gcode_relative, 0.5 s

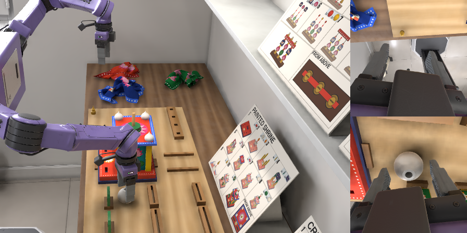R 535 -267 50, 0 0 -100, 33 -94 0, 76. L 428 288 299, 0 0 -100, -17 -99 0, 70. Base. Camera 563 -1438 1012, 9 86 -50, 100 -7 6

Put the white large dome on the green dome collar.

T1 G91 G1 X-0.1 Y-0.2 Z-11.5 A-0.1 B0.2 C0.0 S75.6
